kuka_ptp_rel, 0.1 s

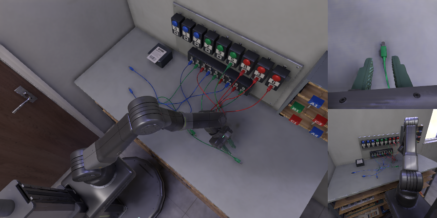R joints 32 56 68 122 -44 97, 566 -427 90, 2 -71 -71, -100 -2 0, 30. Torso joints 530. Base. Camera 230 -451 1145, 25 37 -90, 66 -74 -12

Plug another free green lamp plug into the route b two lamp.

PTP_REL {A1 1.43, A2 2.07, A3 -1.62, A4 -0.38, A5 1.44, A6 -0.15}
GRIP(25.9)
